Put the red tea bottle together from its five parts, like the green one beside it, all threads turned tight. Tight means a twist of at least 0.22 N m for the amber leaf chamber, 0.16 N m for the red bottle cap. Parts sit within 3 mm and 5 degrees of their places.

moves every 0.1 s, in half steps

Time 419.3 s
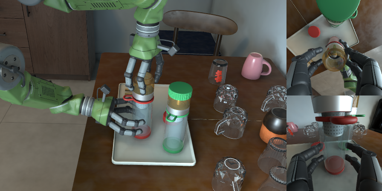C535 R505658435598517490490500401054t518465646i518535646m482535646r482465646e424591392 L506625435499600500458500409058t519537646i518463647m482462647r482538646e432565455

L497498499502400499500
Re499500498 L497498499499436498500e500504500
hold
hold
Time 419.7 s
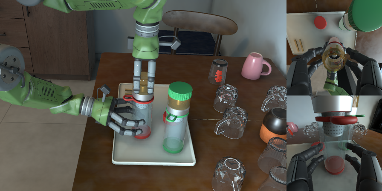C535 R505658435598517490490500401054t518465646i518535646m482535646r482465646e424591392 L506625435500600500495500400058t519537646i518463647m482462647r482538646e431565455

hold
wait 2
Lt500495500i500505500m500505500r500495500
hold
Li500505500m500505500r500495500
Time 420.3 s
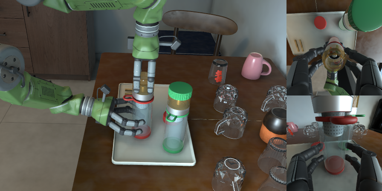C535 R505658435598517490490500401054t518465646i518535646m482535646r482465646e424591392 L506625435500600500494500400051t519533646i518466647m482466647r482534646e431565455

L497500499500508500500t500495500i500505500m500505500r500495500
L497500499500544500500i500505500m500501500r500500501
L497500499500582500500t500501500i500501500
L498500501500602500500t500492498i500512497m500513497r500487497
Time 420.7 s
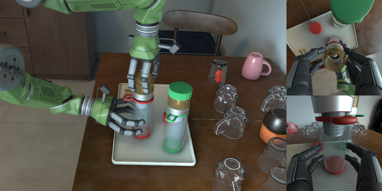C535 R505658435598517490490500401054t518465646i518535646m482535646r482465646e424591392 L506625435500600500465500406048t519532647i518468647m482466647r482534647e431566455

L498500501500606500500t500483496i500524493m500526493r500473492
L497498499500608500500t500476492i500533488m500534488r500465487
L497498499502608499500
L497498499500608500500
